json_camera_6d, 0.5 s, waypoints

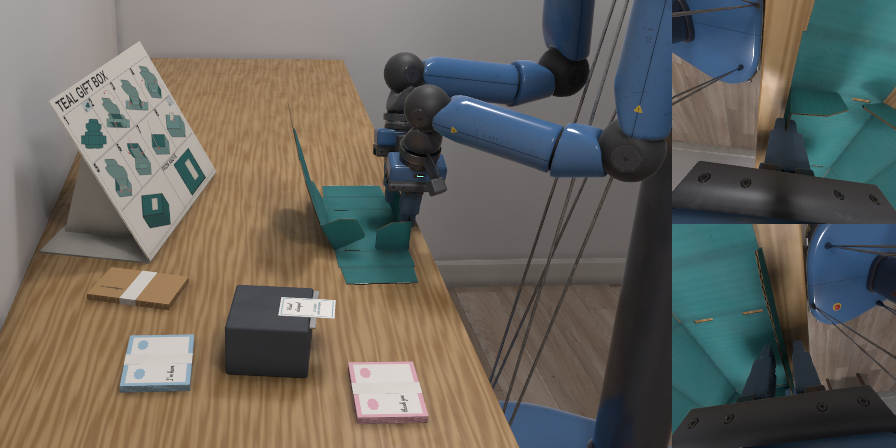R 115 -52 1691, -4 99 16, 99 2 13, 24. L 125 -12 1604, -10 77 63, -99 -2 -13, 1. Base. Camera 1492, 4 -91 -41
{"right": {"position": [0.115, -0.052, 1.691], "rotation": [-0.122, -0.161, 0.979, 0.992, 0.018, 0.127], "gripper": 0.024}, "left": {"position": [0.125, -0.012, 1.604], "rotation": [0.084, 0.634, -0.769, -0.992, -0.022, -0.126], "gripper": 0.001}, "base": [0.000, 0.000, 0.000]}

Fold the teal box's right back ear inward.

{"right": {"position": [0.109, -0.093, 1.695], "rotation": [0.013, -0.104, 0.994, 0.999, 0.030, -0.010], "gripper": 0.000}, "left": {"position": [0.125, -0.011, 1.604], "rotation": [0.083, 0.633, -0.769, -0.992, -0.020, -0.124], "gripper": 0.000}, "base": [0.000, 0.000, 0.000]}
